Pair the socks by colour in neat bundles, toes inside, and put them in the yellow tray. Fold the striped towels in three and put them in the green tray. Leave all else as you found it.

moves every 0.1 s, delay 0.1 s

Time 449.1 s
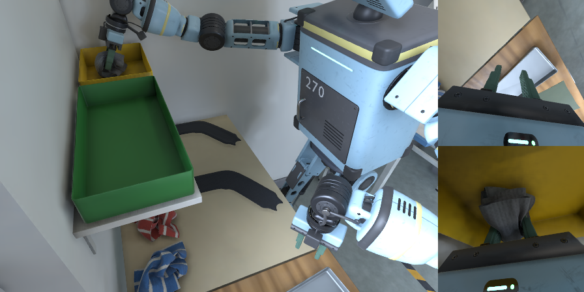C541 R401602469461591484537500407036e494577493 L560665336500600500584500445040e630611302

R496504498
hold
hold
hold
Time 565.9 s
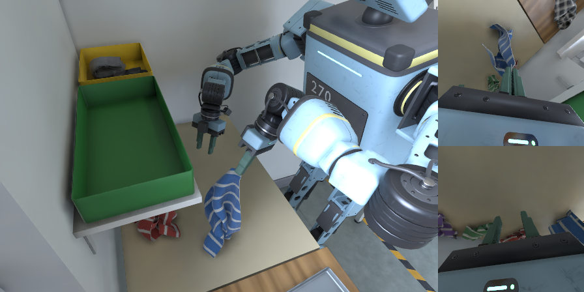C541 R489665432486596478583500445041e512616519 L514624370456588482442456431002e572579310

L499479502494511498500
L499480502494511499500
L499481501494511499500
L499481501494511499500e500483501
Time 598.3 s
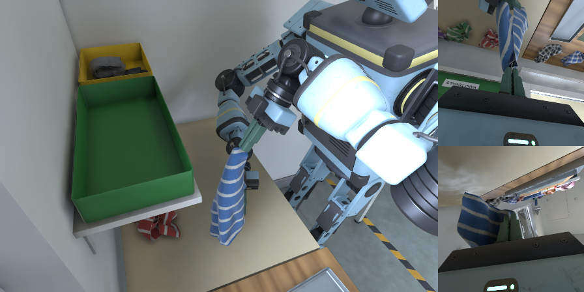C541 R521669367499536407600493496002e513628491 L515600363453586481537500407002e577568306

R497502507501509495500 L500503497
R496502508501510495500e509510507 L500503498
R496502508501511495500 L501503498
R496502508501511495500 L501504497
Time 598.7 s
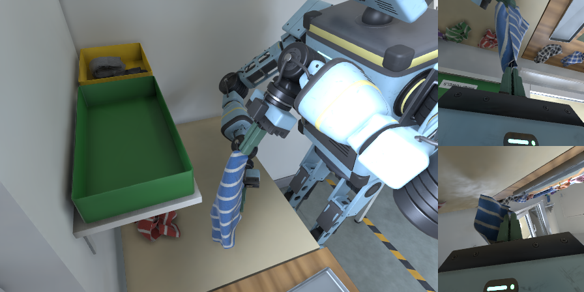C541 R519670370488538408597485481002e517633495 L515601362453586481537500407002e578569305

R496502509501511496500 L501504497
R496501509501511495500 L500503497
R496501509502512494500 L500504497
R496500509502513495500 L501504497
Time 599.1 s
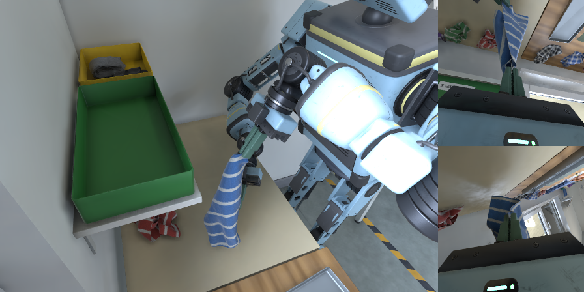C541 R517670374475542413591479464002e522638498 L515603360453586481537500407002e579570304

R496500509502513495500 L501504497
R495500509501513494500 L501504497
R495499509501513494500 L500504496
R496500509502513494500e508507498 L500504496
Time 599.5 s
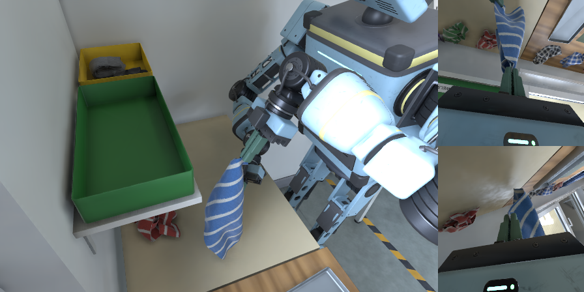C541 R515670378463547420580473447002e528643498 L516605359453586481537500407002e581571303

R496499509502513494500e507507496 L501504496
R495499510502514494500e509508495 L501505497
R495499510502515494500e510508493 L501505497
R496498509501515494500e509507491 L501504497
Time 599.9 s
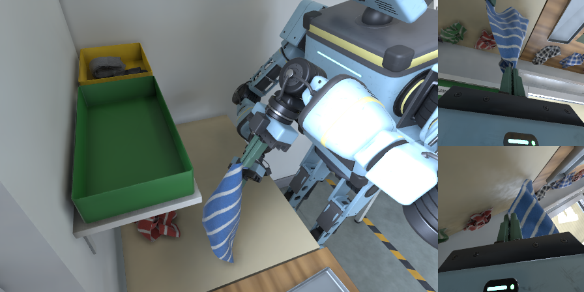C541 R513670382451553430564468431002e531646496 L516607357453586481537500407002e582573302

R496498509502514493500e508507491 L501504496
R496498509502514493500e508507489 L500505496
R495496509502515494500e508506487 L500504496
R495497509502515494500e508505486 L501505496
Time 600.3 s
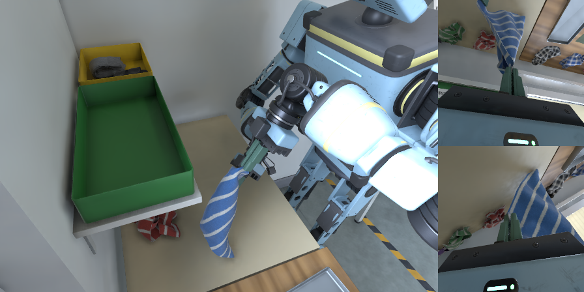C541 R511668386443560444544465417002e535649492 L516609356453586481537500407002e584574301

R496497509502515493500e507504485 L501505496
R495496509502516493500e506504483 L501505496
R495496508502516493500 L501505496
R495496508502516493500 L501505496
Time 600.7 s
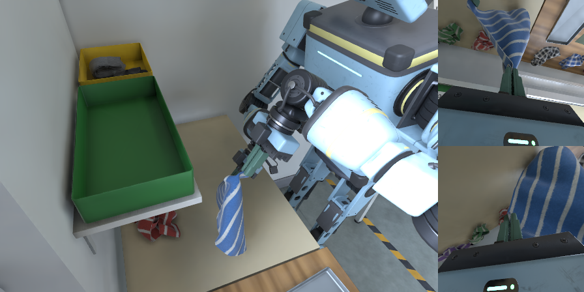C541 R508667389438568460520464409002e538651485 L517611354453587481537500407002e585575300

R496495509502514493500 L500505495
R494492511504504496500 L501507494
R492490513505495498500 L502508493
R492490512504490500500 L501507494
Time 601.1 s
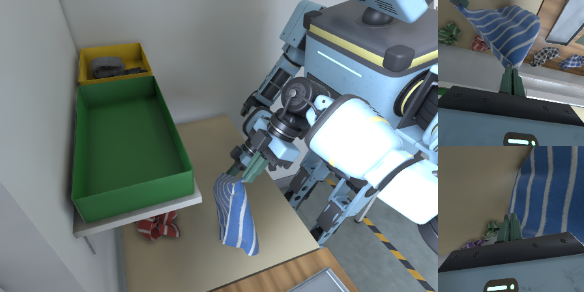C541 R505663394440573468511468406002e537650483 L517615351453587481537500407002e588577299

R494492508503488501500 L500505495
R495494506503487502500e486491518 L501504496
R495493506503487502500e485489518 L501505496
R495493506502487502500 L501505495
